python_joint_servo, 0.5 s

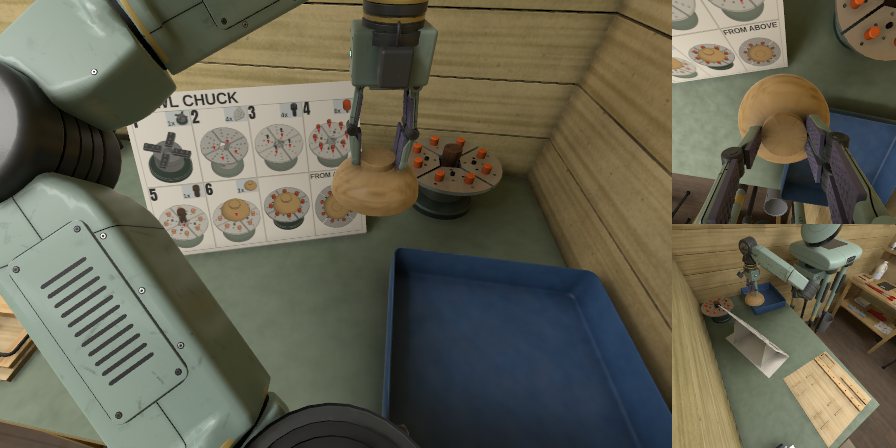R joints -52 121 60 101 51 109 -64, 602 -74 1106, -1 0 -100, -1 -100 0, 48. Torso joints 598. Base. Head -2 45. Camera 237 -3 1330, 71 -2 -71, -3 -100 0
arm.servo_j([-0.899, 2.107, 1.046, 1.769, 0.897, 1.903, -1.125])
arm.gripper.move(0.048)
torso.move(0.598)
base.move(0.000, 0.000, 0.000)
head.move(-0.035, 0.784)

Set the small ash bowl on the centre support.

arm.servo_j([-0.425, 2.087, 1.294, 1.351, 1.099, 1.914, -1.077])
arm.gripper.move(0.038)
head.move(-0.037, 0.786)
